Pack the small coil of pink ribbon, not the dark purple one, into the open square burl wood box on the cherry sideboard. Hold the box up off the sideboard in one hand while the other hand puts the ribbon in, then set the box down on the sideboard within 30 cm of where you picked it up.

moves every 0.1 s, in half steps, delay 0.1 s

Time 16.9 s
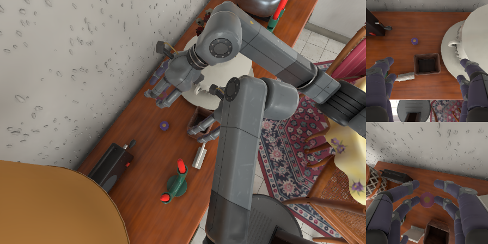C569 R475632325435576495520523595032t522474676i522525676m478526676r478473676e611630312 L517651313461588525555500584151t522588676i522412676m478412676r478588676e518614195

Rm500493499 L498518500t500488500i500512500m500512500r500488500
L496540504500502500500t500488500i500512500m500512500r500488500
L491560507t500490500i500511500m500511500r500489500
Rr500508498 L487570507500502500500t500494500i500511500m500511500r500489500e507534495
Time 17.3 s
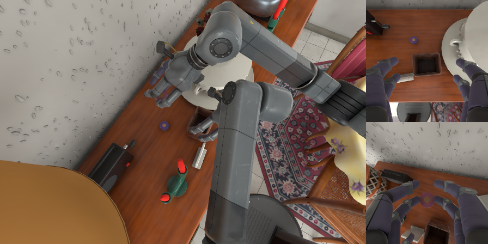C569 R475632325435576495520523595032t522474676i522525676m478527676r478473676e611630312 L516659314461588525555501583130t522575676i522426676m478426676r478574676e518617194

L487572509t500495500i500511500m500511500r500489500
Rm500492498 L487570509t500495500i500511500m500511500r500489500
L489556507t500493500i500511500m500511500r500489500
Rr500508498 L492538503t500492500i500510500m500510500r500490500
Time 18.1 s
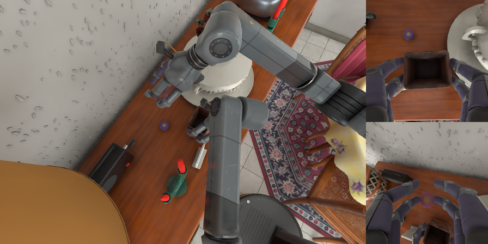C569 R475632325435576495520523595032t522474676i522525676m478526676r478474676e611630312 L513676316461588526556501583100t522558676i522439676m478443676r478561676e521623194

Lt500488500i500529498m500527498r500471498
Lt500478499i500538495m500537494r500461495
L498496500502502500500r500460495
R506492499498504500500 L492484499503506506500t500480498
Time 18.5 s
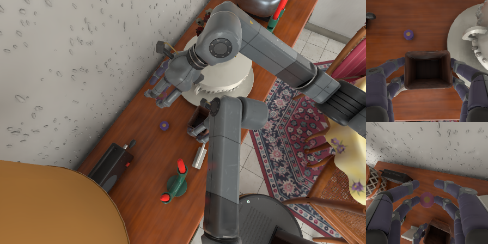C569 R475632326435576495520523595032t522474676i522525676m478526676r478473676e611630312 L513676316461588526556500583094t522558677i522445676m478447676r478560676e520624194

R512482499496508502500r500510497 L486466501507512515500i500534495r500461495
R518474500494510503500 L482452502510518521500t500481498i500533495m500532495r500462495
R520472500492510503500 L478444500510522523500t500482499i500532496r500463496
R520472502492512503500r500510497 L476442500512524523500t500483499i500531496m500531496r500464496e469488465
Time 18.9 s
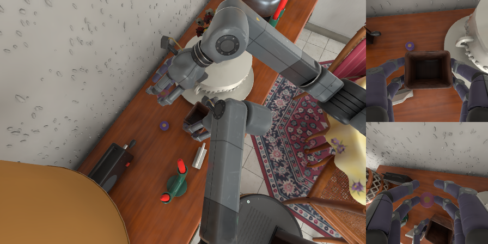C569 R478627326433574497526528593032t522474676i522525676m478526676r478474676e614630313 L508667317453580537566504575094t522558676i522445676m478447676r478560676e515620189

R518474506492512501500r500511497 L476444502512524523500t500484499i500530496m500530496r500465496e471492463
R517474508492512501500 L476446504512524523500i500529496m500529496r500466496
R517472508492514501500 L478446504512524521500
R522472506492514499500 L478446504512526521500m500528496
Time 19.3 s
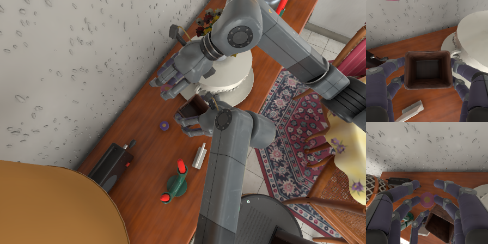C569 R482621328432573499535534588032t522474676i522525676m478526676r478474676e616629314 L503654318449568553578511562094t522558676i522444676m478447676r478560676e509618180

R524468502492514499500m500491497e500496502 L480446504512526521500
R526464499492514497500e502494502 L481446504512526521500t500485500i500528497r500467497
R527460495490514497500m500490497 L481448506512526521500
R531458493490516495500 L479448510514526521500
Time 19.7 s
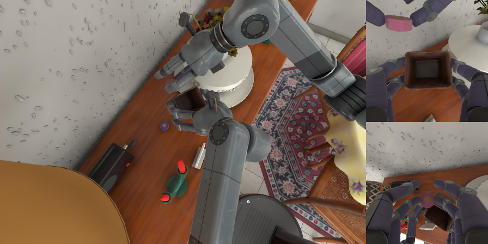C569 R488614328433574501544539581032t522474676i522525676m478526676r478474676e617627315 L498642320451554569586520546094t522558676i522445676m478447676r478560676e504614172

R533458489490516495500 L481448514516524522500t500483499i500529496m500529496r500465496
R531462489490516495500r500511497 L480446516516524520500
R527470491491514493500 L482446518516524520500
R520486498493514493500m500490498 L482456516514518517500
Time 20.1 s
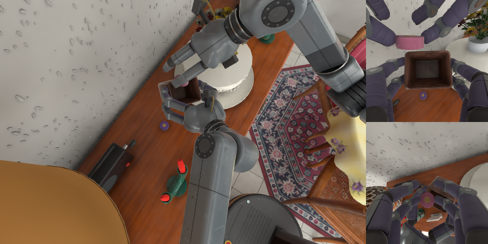C569 R494606326436576504554542573032t522474676i522525676m478526676r478474676e618624316 L495631324457540581590528534094t522558676i522445676m478447676r478560676e501612167

R512506505492512495500 L487468513511512511500
R501524512494506497500m500489498 L493482507507506507500
R492532517498502498500 L498494502504502502500
R493522511m500489497
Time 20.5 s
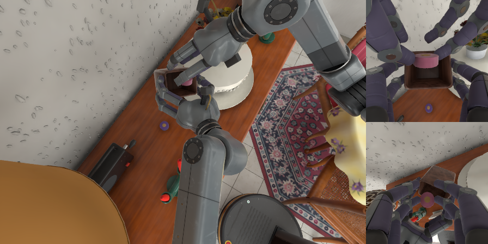C569 R496609328438579505560543567032t522474676i522525676m478526676r478474676e618623317 L493625326461531587590533529094t522558676i522445676m478447676r478560676e500611164

R498506502
hold
hold
Rm500488496
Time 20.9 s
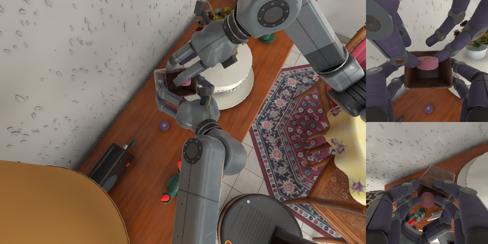C569 R495611329439579505561543567032t522474676i522525676m478526676r478474676e619624317 L493625326461531587590532529094t522558676i522445676m478447676r478560676e500611164

hold
hold
hold
hold
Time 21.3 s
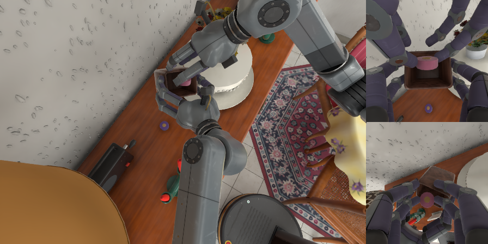C569 R495611329439579505561543567032t522474676i522525676m478526676r478474676e619624317 L493625326461531587590532529094t522558676i522445676m478447676r478560676e500611164

Rt500497500i500503500m500491497r500509497
Rt500490500i500510500m500500497r500500497
Rm500502497r500498497 L500498500
Rm500503498r500497498
R500500500m500504500r500496500
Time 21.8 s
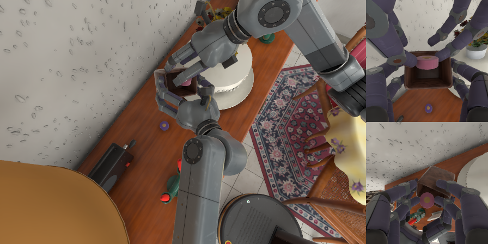C569 R495611329439579505561543567047t522466676i522533676m478527674r478472674e619624317 L493625326461531587590532529094t522558676i522445676m478447676r478560676e500611164

Rm500505501r500495501
Rm500506502r500494502
hold
hold
